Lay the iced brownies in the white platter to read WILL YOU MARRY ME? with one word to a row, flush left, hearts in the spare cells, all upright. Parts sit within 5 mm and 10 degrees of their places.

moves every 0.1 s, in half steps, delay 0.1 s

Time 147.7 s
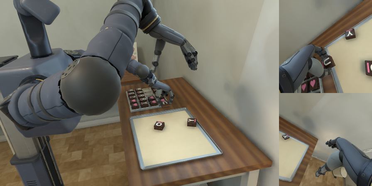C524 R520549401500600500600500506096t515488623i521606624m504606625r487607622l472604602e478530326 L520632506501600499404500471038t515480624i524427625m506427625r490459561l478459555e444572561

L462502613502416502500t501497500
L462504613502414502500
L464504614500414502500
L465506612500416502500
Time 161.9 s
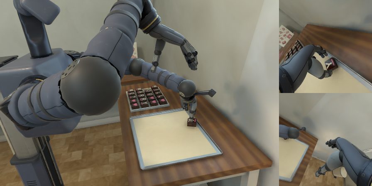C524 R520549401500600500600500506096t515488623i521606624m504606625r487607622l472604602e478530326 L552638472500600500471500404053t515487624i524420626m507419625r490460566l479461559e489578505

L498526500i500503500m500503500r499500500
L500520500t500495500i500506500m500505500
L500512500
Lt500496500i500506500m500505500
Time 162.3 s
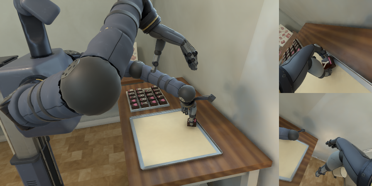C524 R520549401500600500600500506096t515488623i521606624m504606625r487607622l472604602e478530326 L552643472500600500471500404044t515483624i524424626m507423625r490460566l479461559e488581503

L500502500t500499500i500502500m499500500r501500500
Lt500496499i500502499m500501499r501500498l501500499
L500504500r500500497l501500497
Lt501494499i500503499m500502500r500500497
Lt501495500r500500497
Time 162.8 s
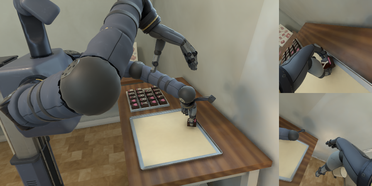C524 R520549401500600500600500506096t515488623i521606624m504606625r487607622l472604602e478530326 L552644472500600500471500404040t515481624i524427625m506426625r490460564l479461558e488581503

Lr500499498l500499498
hold
L500498500
L500488500
L500474502
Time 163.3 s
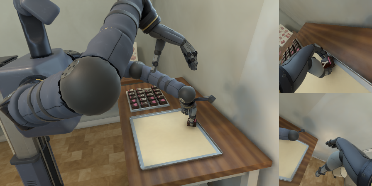C524 R520549401500600500600500506096t515488623i521606624m504606625r487607622l472604602e478530326 L552644471500600500471500404039t515480624i524427625m506426625r490459561l479460555e488581503

L497460508500504500500
L491454517498512500500e500470538
L483458540498526500500i499504500m500503499r500500499
L471466566500542500500
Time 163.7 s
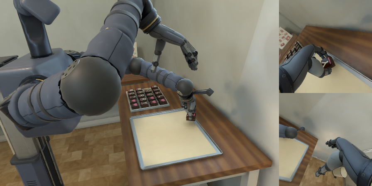C524 R521549401500600500600500506096t515488623i521606624m504606625r487607622l472604602e478530326 L550635474500600500465500406038t515480625i524427625m506427625r490459561l479460555e488577508

L460480593500558500500
L453492608500568502500
L449498611500572500500e394474644
L449498611500574500500e376468633
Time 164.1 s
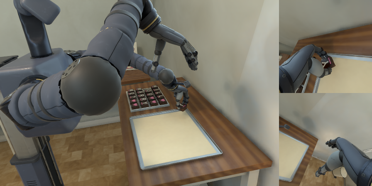C524 R521549402500600500600500506096t515488623i521606624m504606625r487607622l472604602e478530326 L541632495500600500427500431037t515480625i523428625m506428625r490459561l479460555e476572536

L449498611500574500500e363472615
L449500611500572500500e361472592
L452500603500566502500
L458500592500560502500
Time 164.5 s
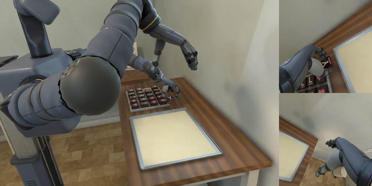C524 R520549401500600500600500506096t515488623i521606624m504606625r487607622l472604602e478530326 L530632519500600501402500480037t515480625i523428625m506428625r490459560l479460555e447566561

L463500585498556500500
L469500576498550500500
L472498570500546500500t500496499i500502500m500501500
L470498568502546500500
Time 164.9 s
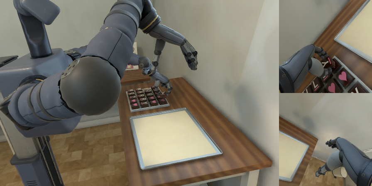C524 R520549401500600500600500506096t515488623i521606624m504606625r487607622l472604602e478530326 L522632536499600500402499520037t515480625i523428625m506428625r490459560l479460555e427562568

L470500570500546500500
L468500570500546500500
L468500572500548500500
L464500579500556500500
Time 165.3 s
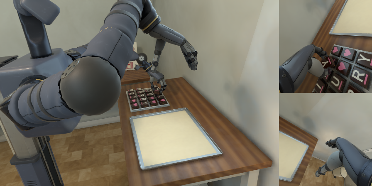C524 R520549401500600500600500506096t515488623i521606624m504606625r487607622l472604602e478530326 L515632552499600500414499551037t515480624i524428626m506428625r490459560l479460555e420562569

L460502591500562500500
L457504596500566500500e539504495
L457504598500568500500e557508487
L460504593500564500500e572514482
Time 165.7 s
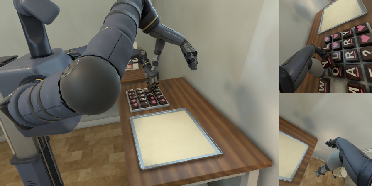C524 R520549402500600500600500506096t515488623i521606624m504606625r487607622l472604602e478530326 L505632573500600500446500584037t515480624i524428626m506428625r490459560l479460555e424563568

L464508579500554500500
L474506558502540500500
L484506534502526502500
L491504515502514502500
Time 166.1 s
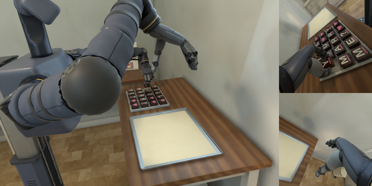C524 R521549402500600500600500506096t515488623i521606624m504606625r487607622l472604602e478530326 L498634588501600499479501598037t515480624i524428626m506428625r490459560l479460555e438566564

hold
hold
L500500500
hold
hold
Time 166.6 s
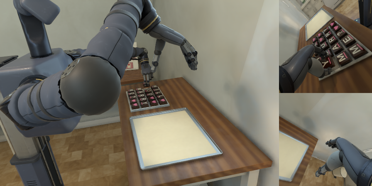C524 R520549401500600500600500506096t515488623i521606624m504606625r487607622l472604602e478530326 L497634589500600500483500599037t515480624i524428626m506428625r490459560l479460555e443568563

L502516498
L502532498
L502540500
L502540500t500497500m500501500
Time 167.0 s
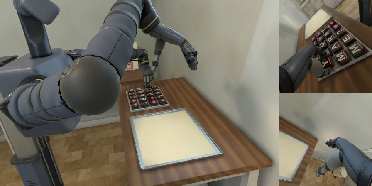C524 R520549401500600500600500506096t515488623i521606624m504606625r487607622l472604602e478530326 L498638589500600500483500599037t515480624i524428626m506428625r490459560l479460555e444570561

L500526502t500499500i500501500
L500512502t500501500i500499500m500498501
Lt500502500i500497500m500496500
L500506502t500503500i500496500m500495500
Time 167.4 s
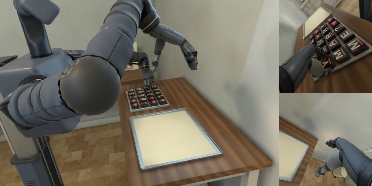C524 R520549401500600500600500506096t515488623i521606624m504606625r487607622l472604602e478530326 L498643589501600499483501598038t515481624i524428626m506428625r490459560l479460555e449574558

hold
Lt500501500i500498500m500496501
L500500500
L500488500m500496501
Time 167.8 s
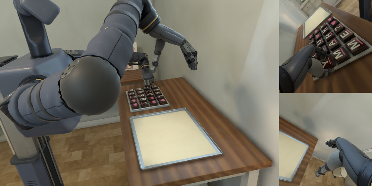C524 R520549401500600500600500506096t515488623i521606624m504606625r487607622l472604602e478530326 L498643589500600499483501598044t515484624i524424626m506425624r490459560l479460555e449574558

L502472500
L502454500i500498500m500499500r500500501l500500501
L500440498t500503500i500495500m500497500r500500502l500500502
L505432495t500506500i500493500m500495500
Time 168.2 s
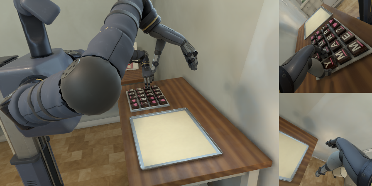C524 R521549401500600500600500506096t515488623i521606624m504606625r487607622l472604602e478530326 L498638589500600500483500599046t515484624i524423626m506422625r490459561l479460555e445570561

L514428492r500500502l500500502
L520428489r500500502e500462502
L524432488r500500502l500500502e511466498
L527442486r500500502
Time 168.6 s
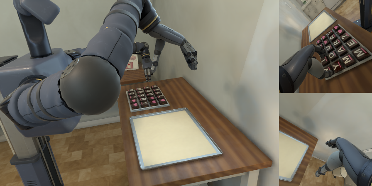C524 R520549402500600500600500506096t515488623i521606624m504606625r487607622l472604602e478529326 L501622588500600500483500599057t515489624i524417626m506417625r490459563l478460557e442563563

L527456486l500501501
L525472486
L522486488
L518496491l501500501
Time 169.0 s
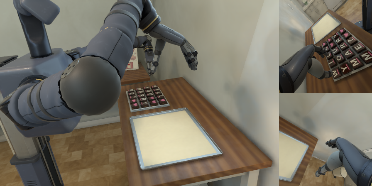C524 R520549401500600500600500506096t515488623i521606624m504606625r487607622l472604602e478530326 L506612585500600500483500599058t515490624i524417626m506417625r490459565l478461559e446559561

L511500496
hold
L500500498
hold
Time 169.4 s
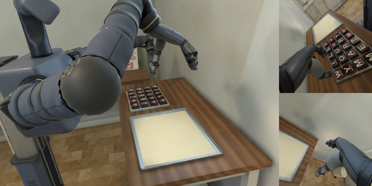C524 R521549401500600500600500506096t515488623i521606624m504606625r487607622l472604602e478530326 L509612584500600500483500599058t515490624i524417626m506417625r490459566l479461560e449559560

Lr500501501
hold
hold
hold
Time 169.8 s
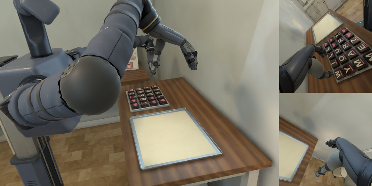C524 R520549401500600500600500506096t515488623i521606624m504606625r487607622l472604602e478530326 L509612584500600500483500599058t515490624i524417626m506417625r490460566l479461560e449559560

hold
hold
hold
hold
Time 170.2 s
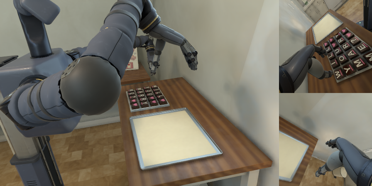C524 R520549401500600500600500506096t515488623i521606624m504606625r487607622l472604602e478530326 L509612584500600500483500599058t515490624i524417626m506417625r490460566l479461560e449559560

hold
hold
hold
hold
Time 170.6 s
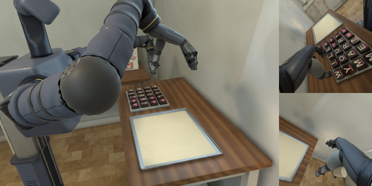C524 R520549401500600500600500506096t515488623i521606624m504606625r487607622l472604602e478530326 L509612584500600500483500599058t515490624i524417626m506417625r490460566l479461560e449559560

done
